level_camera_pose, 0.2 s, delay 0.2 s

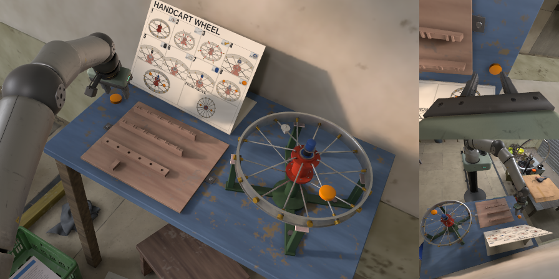R -204 866 931, 8 95 32, -96 -1 28, 50. Camera 916, 6 75 66, 100 -9 0
R449716483508595532404499528050

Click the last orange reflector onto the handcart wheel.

R445721487508594533403500524050
